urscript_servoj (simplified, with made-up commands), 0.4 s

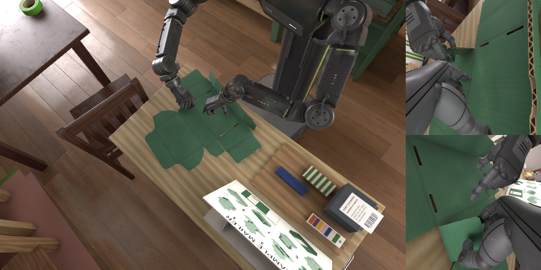R joints 55 35 -68 79 95 -57 -86, 555 -98 38, 33 10 -94, -29 96 0, 11, tips 16 22 91, 15 54 92, 5 37 57, -9 35 51, -19 34 46. L joints 42 27 -68 107 25 -66 14, 479 9 28, 20 17 -96, -61 79 2, 61, tips 12 10 103, 13 -89 104, 5 -37 62, -8 -33 56, -18 -33 50. Torso joints 732. Base. Camera 779 454 1071, -17 -36 -92, -75 65 -11
right: servoj([0.9580, 0.6182, -1.1802, 1.3719, 1.6657, -0.9906, -1.5038])
right: rq_move(220)
right: set_thumb([0.016, 0.022, 0.091])
right: set_index([0.015, 0.054, 0.092])
right: set_middle([0.005, 0.037, 0.057])
right: set_ring([-0.009, 0.035, 0.051])
right: set_little([-0.019, 0.034, 0.046])
left: servoj([0.7263, 0.4735, -1.1906, 1.8687, 0.4350, -1.1552, 0.2530])
left: rq_move(63)
left: set_thumb([0.012, 0.010, 0.103])
left: set_index([0.013, -0.089, 0.104])
left: set_middle([0.005, -0.037, 0.062])
left: set_ring([-0.008, -0.033, 0.056])
left: set_little([-0.018, -0.033, 0.050])
set_torso([0.732])
set_base([0.000, 0.000, 0.0000])

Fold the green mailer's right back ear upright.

right: servoj([0.9745, 0.6096, -1.2062, 1.3392, 1.5639, -0.9389, -1.0991])
right: rq_move(229)
right: set_thumb([0.015, 0.024, 0.090])
right: set_index([0.014, 0.054, 0.092])
right: set_middle([0.005, 0.037, 0.067])
right: set_ring([-0.009, 0.034, 0.055])
right: set_little([-0.018, 0.033, 0.049])
left: servoj([0.6988, 0.3951, -1.2079, 1.8248, 0.2763, -1.2339, 0.3644])
left: set_thumb([0.012, 0.009, 0.104])
left: set_index([0.013, -0.090, 0.104])
left: set_ring([-0.009, -0.033, 0.055])
left: set_little([-0.017, -0.033, 0.051])
set_base([0.000, 0.000, -0.0003])
